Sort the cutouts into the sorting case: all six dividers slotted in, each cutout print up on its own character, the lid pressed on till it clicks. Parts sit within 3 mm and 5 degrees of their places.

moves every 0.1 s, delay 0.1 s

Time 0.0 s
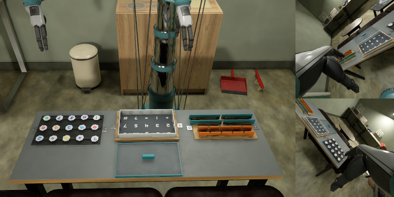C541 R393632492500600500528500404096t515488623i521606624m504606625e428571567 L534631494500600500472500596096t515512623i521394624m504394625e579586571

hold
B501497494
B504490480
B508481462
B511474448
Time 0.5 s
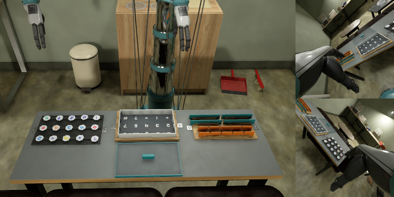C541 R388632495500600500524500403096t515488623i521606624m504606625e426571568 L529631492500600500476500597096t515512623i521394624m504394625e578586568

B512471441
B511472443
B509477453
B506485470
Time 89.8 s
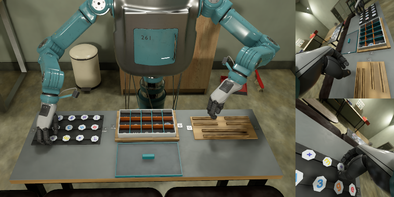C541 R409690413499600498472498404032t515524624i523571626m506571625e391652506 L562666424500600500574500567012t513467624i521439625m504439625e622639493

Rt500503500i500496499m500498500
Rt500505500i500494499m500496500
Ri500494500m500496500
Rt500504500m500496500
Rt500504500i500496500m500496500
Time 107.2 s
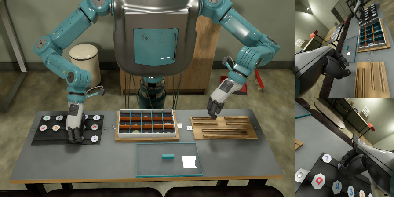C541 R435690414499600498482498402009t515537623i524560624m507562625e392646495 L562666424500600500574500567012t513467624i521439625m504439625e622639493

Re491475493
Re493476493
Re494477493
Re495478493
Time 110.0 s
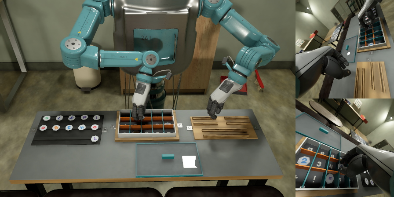C541 R496683437499600498459498409009t515537623i524560624m507562625e431626459 L562666424500600500574500567012t513467624i521439625m504439625e622639493

R548501518500505500500e554507500
R542502516500504500500e546507503
R533503513500503500500
R523505509
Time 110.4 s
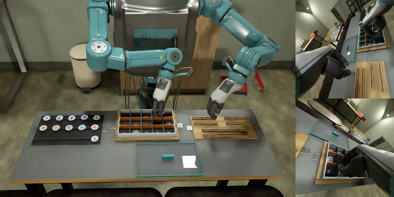C541 R515683444499600498453498412009t515537623i524560624m507562625e454628459 L562666424500600500574500567012t513467624i521439625m504439625e622639493

R514505505
R506503502
hold
hold
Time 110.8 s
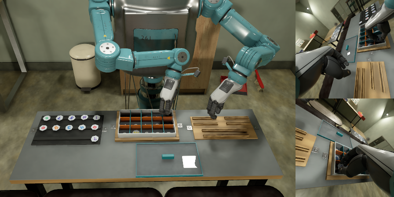C541 R520685446499600498453498412009t515537623i524560624m507562625e461630460 L562666424500600500574500567012t513467624i521439625m504439625e622639493

hold
Rt501506498i499498499m499496498
Rt500496500i500504500m500502499
Rt500488501i500509501m500507500
Rt500486501i500510501m500509501
Rm500507501
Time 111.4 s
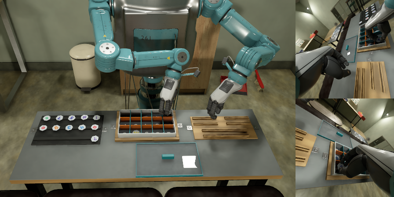C541 R520685446499600498453498412015t516534623i524563625m506564624e461630460 L562666424500600500574500567012t513467624i521439625m504439625e622639493

hold
hold
hold
R493497497500498500500e492491496
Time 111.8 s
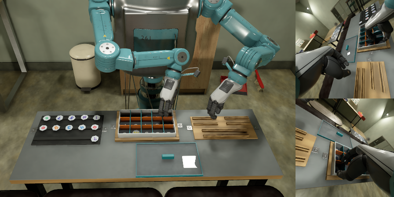C541 R520685446499600498453498412032t515523624i523570625m506571625e461630460 L562666424500600500574500567012t513467624i521439625m504439625e622639493

R484494492499494500500e481481492
R473494486499491500500e467479491
R464496482499490500500e456485494
R457498477498488500500e447486497
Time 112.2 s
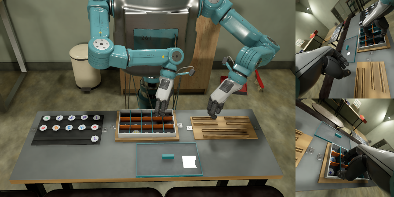C541 R514683443499600497459497409032t515523624i523570625m506571625e454625458 L562666424499600500574500567012t513467624i521439625m504439625e622639493

R453499475498487500500e441485502
R452499474498486500500e438489508
R451499474498486500500e438492515
R451500474498486501500e441490519
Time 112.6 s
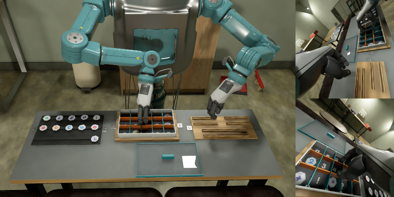C541 R495682433500600494477494403032t515523624i523570625m506571625e430619458 L562666424499600500574500567012t513467624i521439625m504439625e622639493

R451500474497485501500e444490524
R451500474497485500500e449490527
R451500474498486500500e454490529
R452499474498486500500e461490529
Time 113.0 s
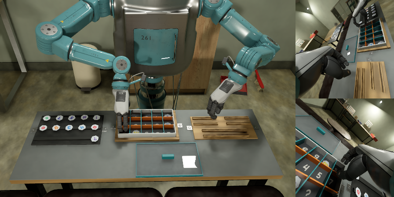C541 R475683422501600490498490400032t515523624i523570625m506571625e406615468 L562666424499600500574500567012t513467624i521439625m504439625e622639493

R453499475497486500500e467492528
R458503478498488500500e475494523
R466507482498491500500
R480511489499494500500
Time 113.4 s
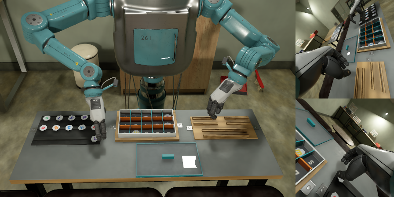C541 R456683411502599488518487402032t515523624i523570625m506571625e392612479 L562666424499600500574500567012t513467624i521439625m504439625e622639493

R492514496
R499514499
R501510500
R501505502
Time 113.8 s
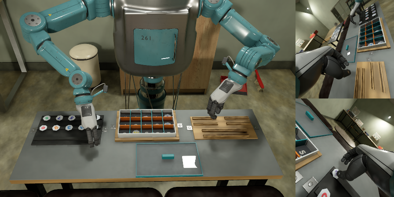C541 R450688409503599487523487404032t515523624i523570625m506571625e391614480 L562666424500600500574500567012t513467624i521439625m504439625e622639493

R500503504t500500501
R500503505
R500502506
R500499505
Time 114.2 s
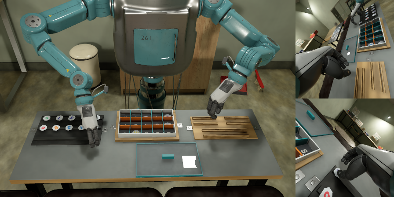C541 R450689409503599487523486404029t515526624i523570625m506571625e391614481 L562666424500600500574500567012t513467624i521439625m504439625e622639493

R499496503t500496501
R499495506505500501500t500496501
R498496512511500502500t500499500
R499498511510500502500
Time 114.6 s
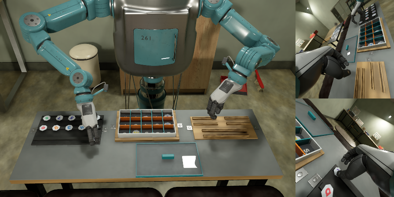C541 R450688412503599490523489403033t515523625i523570625m506571625e390613482 L562666424500600500574500567012t513467624i521439625m504439625e622639493

Rm500499500
hold
hold
R499504499501501500500e503498497
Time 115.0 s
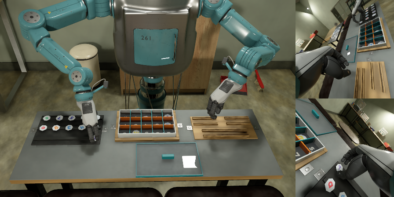C541 R450687415501600498523498403032t515523625i523570625m506570625e390611481 L562666424500600500574500567012t513467624i521439625m504439625e622639493

R499508499501502500500
R499509499500502501500
R499507500500502501500
hold
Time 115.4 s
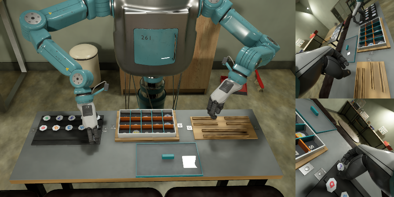C541 R449690415500600499521499402032t515523625i523570625m506570625e391611480 L562666424500600500574500567012t513467624i521439625m504439625e622639493

R500501500
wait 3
Rt500506500i500496500m500495500
hold
Rt500506500i500496500m500495500
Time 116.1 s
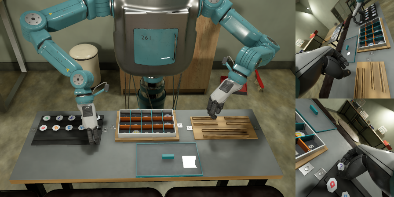C541 R449691415500600499520499402028t515525625i523569625m506568625e392612480 L562666424500600500574500567012t513467624i521439625m504439625e622639493

Rt500506500i500496500m500495500
Rt500500499i500496500m500495500
Rt500501499i501500500m500499500
Rt500507498i500498499m500498499
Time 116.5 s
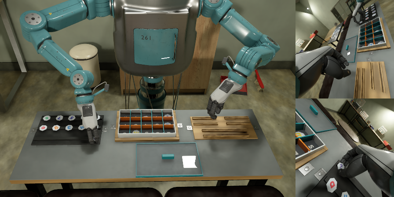C541 R449690415500600499520499402020t515529625i524565625m506563626e392611480 L562666424500600500574500567012t513467624i521439625m504439625e622639493

Rt501509498
hold
Rt500505499
hold
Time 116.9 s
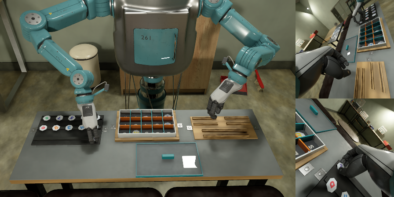C541 R449690415500600499520499402012t516535623i524564625m506562625e392611480 L562666424500600500574500567012t513467624i521439625m504439625e622639493

Rt500502500m500498499
Rt500503499i500498500
Rt500504499m500498499
Rt500505498m500498499
Rt500506498i499498499m500497499
R500500500t501507498i499497499
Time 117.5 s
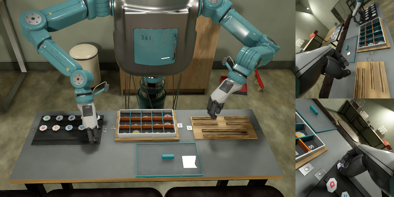C541 R449690415500600499520499402011t516536623i524563625m506562624e392611480 L562666424500600500574500567012t513467624i521439625m504439625e622639493

R500499500t501508498m500496499
R500497499i500497499
R500493499t501509497m500495498
R500486501499501500500
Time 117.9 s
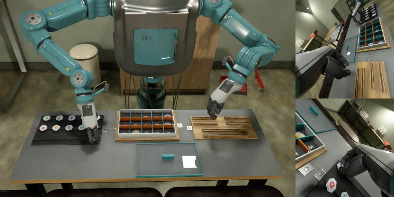C541 R449689414500600499520499402010t516537623i523562624m507562625e391611480 L562666424500600500574500567012t513467624i521439625m504439625e622639493

R503482503499503500500
R513485511500504500500
R524491519500505500500
R532496526500505500500e511500488
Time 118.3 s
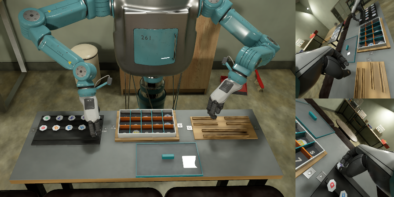C541 R453683418500600498516498401010t516537623i524562624m507562625e391609481 L562666424500600500574500567012t513467624i521439625m504439625e622639493

R536499530500506500500
R539500531500506500500
R539501531500506500500
R538501530500506500500e530507477
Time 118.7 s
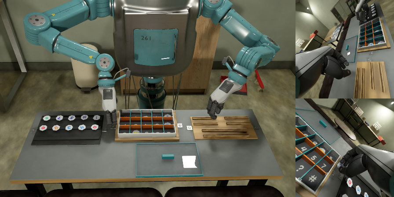C541 R468683430500600498507498400010t516537623i524562624m507562625e397611474 L562666424500600500574500567012t513467624i521439625m504439625e622639493

R535501529500505500500e533506478
R531502525500504500500
R525503521500503500500
R518505515
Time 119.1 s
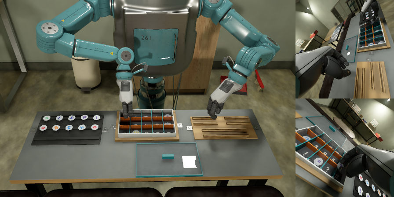C541 R482683441500600498500498400010t516537623i524562624m507562625e410614466 L562666424500600500574500567012t513467624i521439625m504439625e622639493

R512505510
R506504505
hold
hold
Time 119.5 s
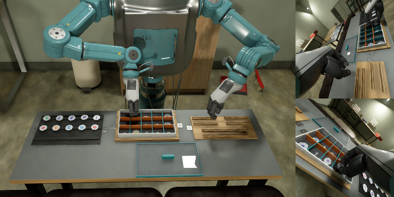C541 R486685445500600497499497400010t516537623i524562624m507562625e416617463 L562666424500600500574500567012t513467624i521439625m504439625e622639493

hold
Rt501507497i499498499m499496498
Rt500499499i500502500m499501499
Rt499490501i500507501m500507500
Rt499487502i500508501m500508501
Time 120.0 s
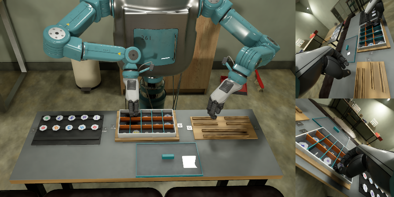C541 R486685445500600498499498400011t516536622i523562624m506562624e416617463 L562666424500600500574500567012t513467624i521439625m504439625e622639493

Rt499487502i500507501m500507501
Rt500493501
hold
hold
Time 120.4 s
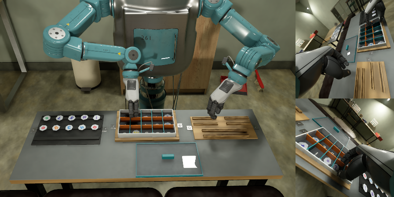C541 R486685445500600498499498400032t515523624i524570625m506570625e416617463 L562666424500600500574500567012t513467624i521439625m504439625e622639493

R495498499
R486495497500501500500
R476494495
R466495493e467489518
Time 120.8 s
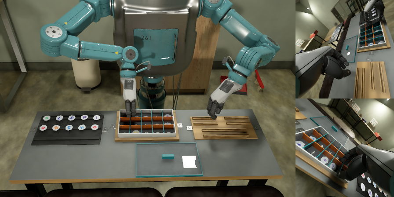C541 R482684444500600498499498400033t515523624i524571625m506570625e413617464 L562666424499600500574500567012t513467624i521439625m504439625e622639493

R458498492501501500500e461488525
R452499490e458490532
R449500490500502500500e458493537
R448499490e461494540
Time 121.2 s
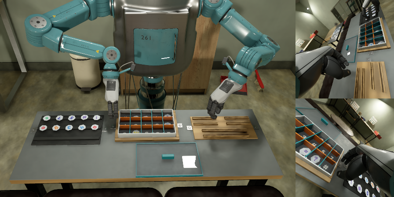C541 R464683440500600498497498400033t515523624i524571625m506570625e398612474 L562666424499600500574500567012t513467624i521439625m504439625e622639493

R448499490500501500500e466494541
R448500489500501500500
R448500489500502500500
R448499489500502500500
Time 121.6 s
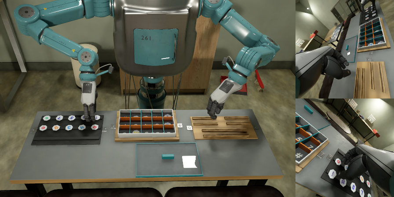C541 R442683436500600498495498400033t515523624i524571625m506570625e383610491 L562666424499600500574500567012t513467624i521439625m504439625e622639493

R448499490
R448500490500501500500
R448500489500502500500
R448500489
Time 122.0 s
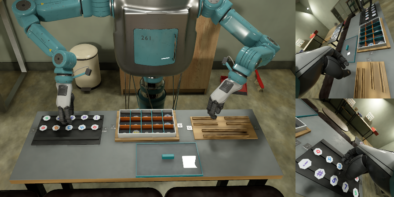C541 R421682432500600499494499400033t515523624i524571625m506570625e375610507 L562666424499600500574500567012t513467624i521439625m504439625e622639493

R450501490500502501500
R452502491
R462508492500501500500
R477517495
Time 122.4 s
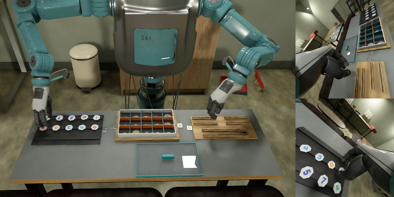C541 R400683427500600499491499400033t515523624i524571625m506570625e373610514 L562666424499600500574500567012t513467624i521439625m504439625e622639493

R490521498
R497516500e501498493
R500510500e501497496
hold
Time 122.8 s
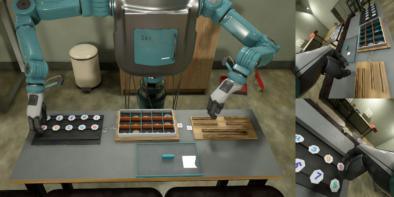C541 R396690427500600499491499400033t515523624i524571625m506570625e374611513 L562666424500600500574500567012t513467624i521439625m504439625e622639493

hold
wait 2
Rt500506500i500496500m500496500
R501499500500501501500
Rt500506500i500495500m500496500
